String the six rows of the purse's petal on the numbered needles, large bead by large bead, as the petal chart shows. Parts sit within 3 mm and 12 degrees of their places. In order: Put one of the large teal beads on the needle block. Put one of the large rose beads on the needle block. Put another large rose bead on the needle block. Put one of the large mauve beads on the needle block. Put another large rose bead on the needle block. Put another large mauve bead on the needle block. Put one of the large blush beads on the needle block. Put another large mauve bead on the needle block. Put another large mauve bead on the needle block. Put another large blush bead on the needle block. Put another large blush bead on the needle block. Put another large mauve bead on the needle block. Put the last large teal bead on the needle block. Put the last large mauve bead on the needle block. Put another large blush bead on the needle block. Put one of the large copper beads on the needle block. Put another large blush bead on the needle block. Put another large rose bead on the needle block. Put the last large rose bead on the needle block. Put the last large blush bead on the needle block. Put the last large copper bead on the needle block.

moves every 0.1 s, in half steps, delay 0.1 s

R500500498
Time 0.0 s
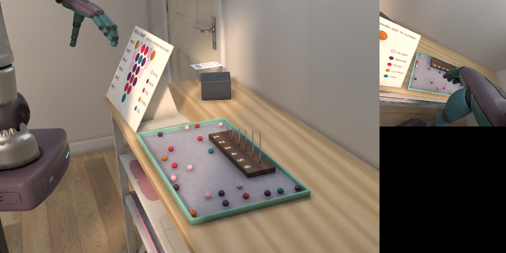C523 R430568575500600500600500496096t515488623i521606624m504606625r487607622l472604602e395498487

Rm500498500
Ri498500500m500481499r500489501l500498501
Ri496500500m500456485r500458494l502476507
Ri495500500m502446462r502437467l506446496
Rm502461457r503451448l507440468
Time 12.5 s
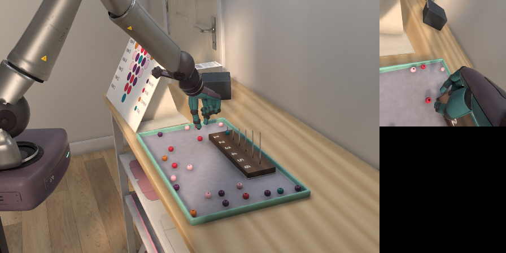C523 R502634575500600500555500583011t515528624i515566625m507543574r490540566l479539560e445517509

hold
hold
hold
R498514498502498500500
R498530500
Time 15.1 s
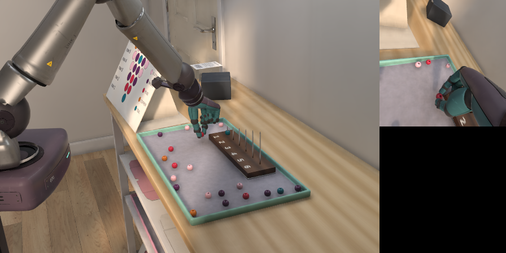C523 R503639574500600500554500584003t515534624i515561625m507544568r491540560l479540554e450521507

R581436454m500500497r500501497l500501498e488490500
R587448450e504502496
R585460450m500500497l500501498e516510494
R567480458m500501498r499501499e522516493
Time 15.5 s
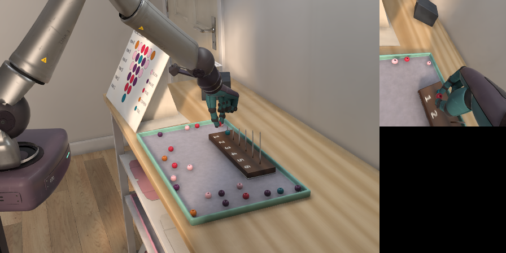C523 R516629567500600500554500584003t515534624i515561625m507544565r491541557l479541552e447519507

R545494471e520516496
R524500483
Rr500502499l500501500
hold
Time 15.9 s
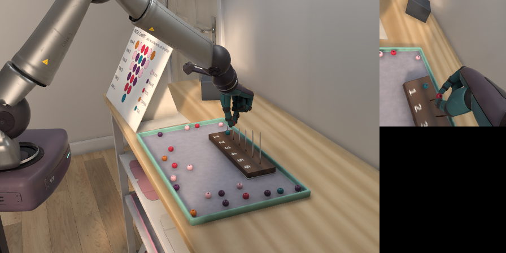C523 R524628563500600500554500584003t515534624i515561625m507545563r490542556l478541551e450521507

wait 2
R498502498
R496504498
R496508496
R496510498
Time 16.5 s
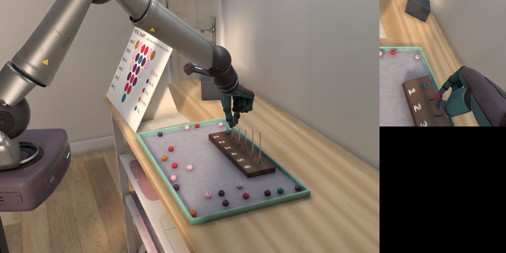C523 R525628563500600500554500584003t515534624i515561625m507545563r490543556l478542551e451521506

R498512498
R498512498
R498512498
R498512498
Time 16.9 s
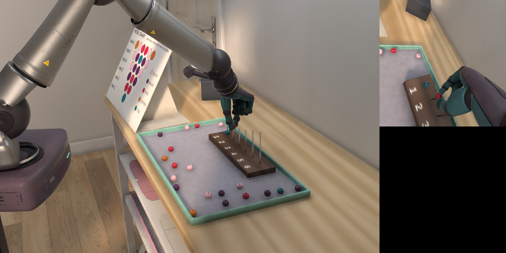C523 R525630562500600500554500584003t515534624i515561625m507545563r490543556l478542551e452522506

R498512498
R498512498
R498512498
R498512498
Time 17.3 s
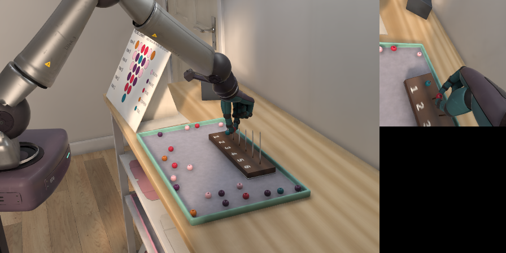C523 R525633562500600500554500584003t515534624i515561625m507545563r490543556l478542551e453523506

R498512498
R498512498
R498512498
R498512498
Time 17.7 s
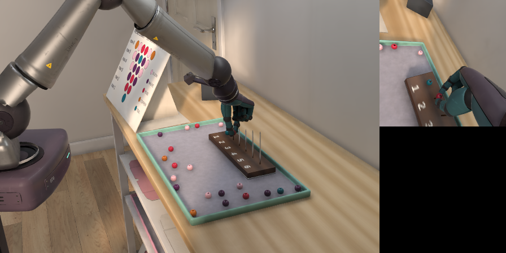C523 R525635562500600500554500584003t515534624i515561625m507545563r490543556l478542551e454525506

R498510498
R498510498t500506498i501494498
R498508498t500502499i500498499
R498508498t500499500i500501500
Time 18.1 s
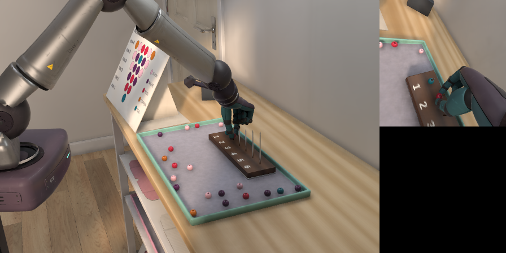C523 R525637562500600500554500584003t515534624i515561625m507545563r490543556l478542551e456526505

Rt500497500i500503500
Rt500496500i500504500
hold
Rt500497500m500498503r500498504l501498503
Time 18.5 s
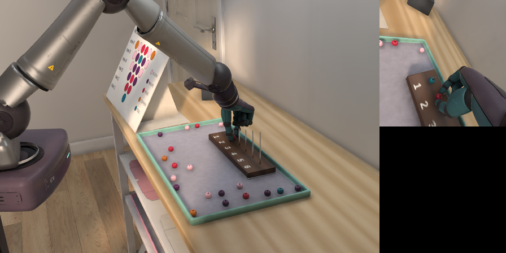C523 R525638562500600500554500584008t515531624i515564625m507545563r490543556l478542551e456526505

Rm500498507l500499503
Rm499499509r500498507l500499504
R496490498r500500504l500499502
R496476498m499501504r500500504l500500502
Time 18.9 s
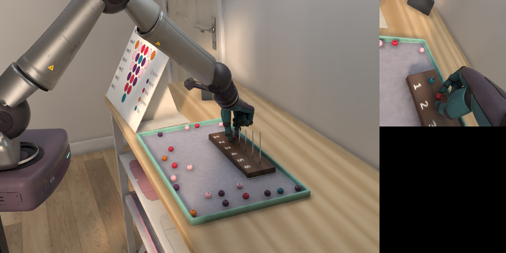C523 R525638562500600500554500584010t515529624i515566625m507543570r490541560l478541554e456526505

R494458498t500499500l501498503
R492442498r500500502
R470442499m500500501r500500502l501499503
R434454496
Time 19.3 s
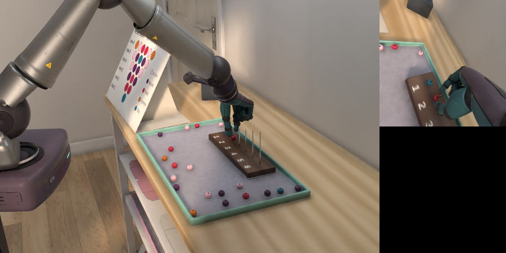C523 R524633562500600500554500584011t515528624i516566625m506543573r490541565l479539558e453523505

R400474494r500499501
R380490493
R372504493e449458469
R368514491500500500500e459466463
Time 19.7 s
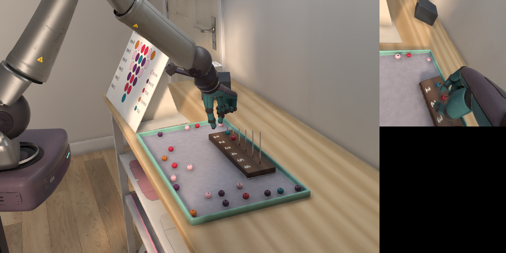C523 R510627562500600500554500584012t515528624i516566625m506543574r490540566l479539560e444515502

R370524493
R376532491
R396536492
R426534494
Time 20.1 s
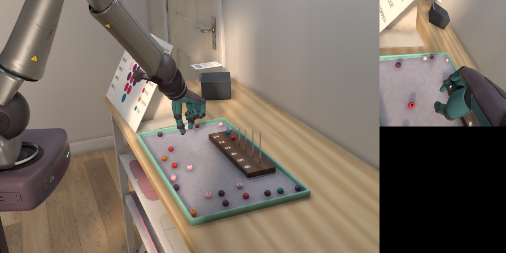C523 R488631560500600501555499584012t515528624i516566625m506543574r490540566l479539560e440511493

R458526497
R480514498
hold
hold
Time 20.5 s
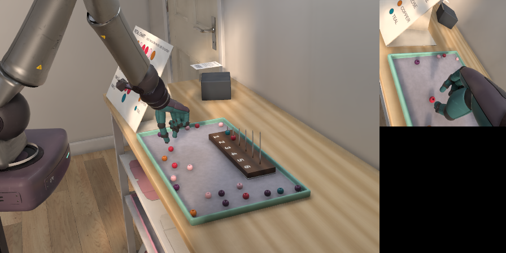C523 R479636560500600500554500584012t515528624i516566625m506543574r490540566l479539560e446514484

hold
hold
R500514498
R500530498500502500500
R500538498
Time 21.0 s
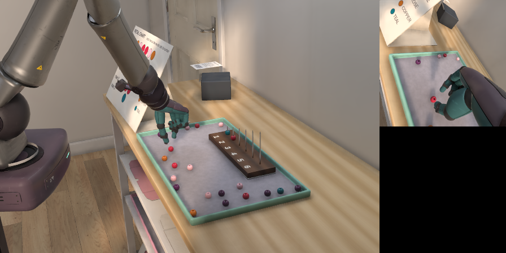C523 R479636559500600500554500584012t515528624i516566625m506543574r490540566l479539560e447515484

R498534498
R498526498
R496516498
R498508498
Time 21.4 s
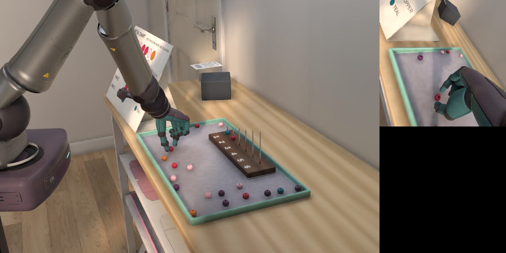C523 R479643559500600500555500583012t515528624i516566625m506543574r490540566l479539560e455522481

hold
R498500498
Rt501505500i500496500
hold
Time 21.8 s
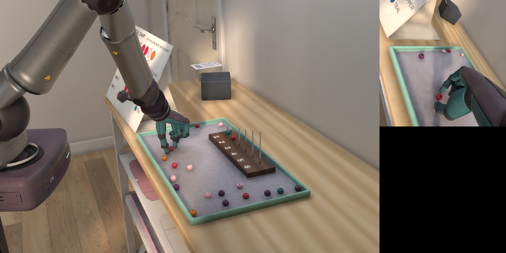C523 R479644559500600500555500583011t515528624i516566625m506543574r490540566l479539560e456523481

Rt500504500i500496500
Rt500504500i500495500
Ri500495500
Rt500504500i501494500
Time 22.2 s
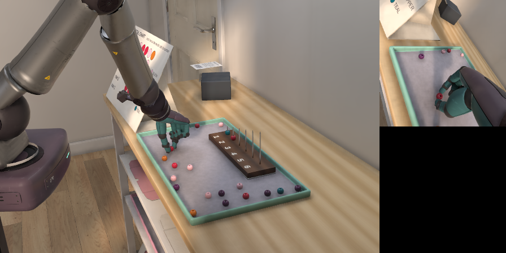C523 R479644559500600500555500583004t515533624i515562626m506543574r490540566l479539560e456523480

Rt500503499i500495498r500500499
Rt500507498i501492497m500500497r500500497l500500498
R498498498t501509497i501491497
R502486498t501511497m500500497r500500497l501500497
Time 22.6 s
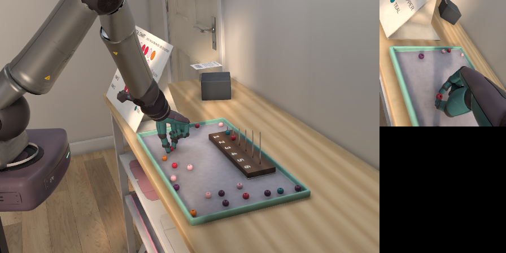C523 R479644559500600500555500583003t515533624i516559625m506543573r490540564l479539558e456523480

R510472500i501491497m500500497r500500497
R538456501m500500497r500500497l501501497
R570446502m500500497r500500497
R600442504
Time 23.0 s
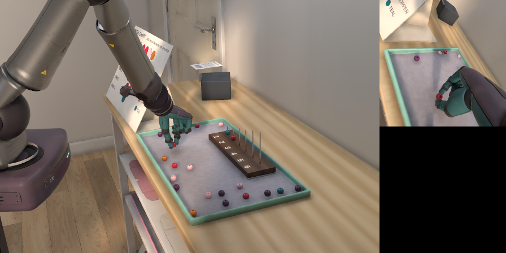C523 R483639559500600500555500583002t514534624i516559625m506544569r490540561l480539555e452519483

R616442505t502510497m500500497r500501497l500500498
R624448505
R628456503m500500497l500500498
R626468501
